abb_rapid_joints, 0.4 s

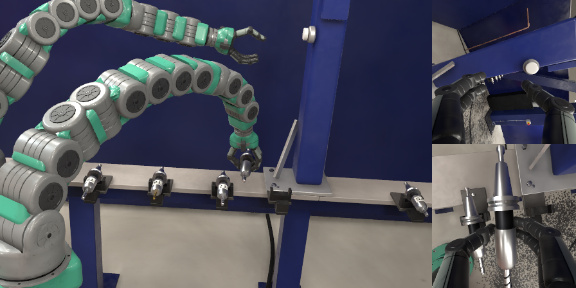R joints -21 22 6 11 0 18 52, 843 -8 142, 27 13 -95, 71 -69 11, 26, tips 0 -21 144, 12 21 146, -12 22 146. L joints -13 14 14 16 79 10 53, 946 100 509, 85 -49 -20, -1 -39 92, 60, tips 0 39 145, 12 -38 147, -12 -38 146. Camera -196 -1172 899, 56 72 -40, 80 -59 5
T_ROB_R: MoveAbsJ [-21.5,21.8,6.3,10.7,-0.1,18.1,52.4], vmax, fine, tool0;
T_ROB_R: g_MoveTo 25.8;
T_ROB_R: Set_thumb [0.0,-21.2,144.3];
T_ROB_R: Set_index [11.5,21.0,146.2];
T_ROB_R: Set_middle [-11.5,22.4,146.3];
T_ROB_L: MoveAbsJ [-13.0,14.0,13.5,16.0,78.9,9.6,52.7], vmax, fine, tool0;
T_ROB_L: g_MoveTo 59.7;
T_ROB_L: Set_thumb [0.0,38.7,145.2];
T_ROB_L: Set_index [11.5,-38.2,146.7];
T_ROB_L: Set_middle [-11.5,-38.1,146.5];

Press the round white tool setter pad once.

T_ROB_R: MoveAbsJ [-17.5,20.9,3.7,13.1,-9.8,14.7,52.6], vmax, fine, tool0;
T_ROB_R: g_MoveTo 11.3;
T_ROB_R: Set_thumb [0.0,6.0,131.3];
T_ROB_R: Set_index [11.5,-2.7,136.2];
T_ROB_R: Set_middle [-11.5,-2.5,136.3];
T_ROB_L: MoveAbsJ [-32.3,15.8,20.8,12.6,105.5,6.4,25.0], vmax, fine, tool0;
T_ROB_L: g_MoveTo 60.1;
T_ROB_L: Set_thumb [0.0,38.9,145.3];
T_ROB_L: Set_index [11.5,-38.2,146.6];
T_ROB_L: Set_middle [-11.5,-38.2,146.4];
